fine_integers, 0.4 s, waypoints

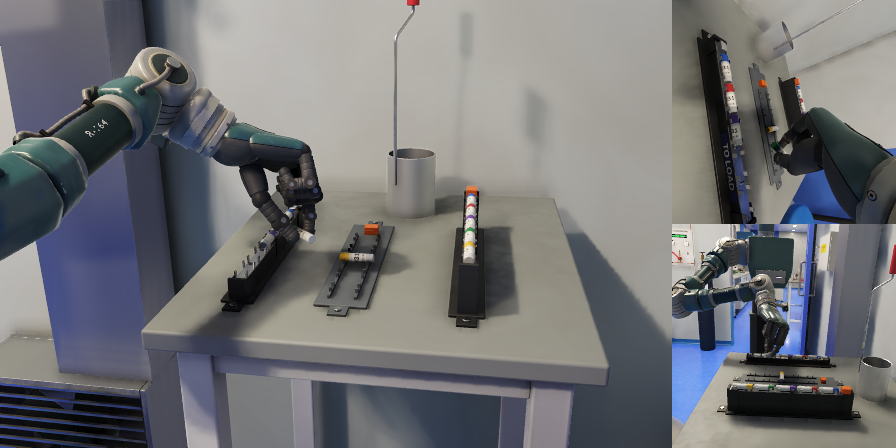R 548 -20 943, 36 -29 -89, 81 56 15, 0, tips 15 36 125, 16 58 126, 7 44 68, -10 41 60, -21 40 55. Base. Camera 626 -780 1214, -4 94 -33, 100 4 -3
54783,-2016,94281,12787,23428,-1105,0,1457,3586,12488,1629,5755,12553,668,4372,6807,-961,4088,6045,-2131,3974,5492,0,0,0

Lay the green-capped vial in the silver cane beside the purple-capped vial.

52211,-1427,94177,16424,21157,-2177,0,1535,4189,12252,1704,5218,12382,662,4366,6850,-970,4110,6033,-2105,3959,5527,-4,6,-4
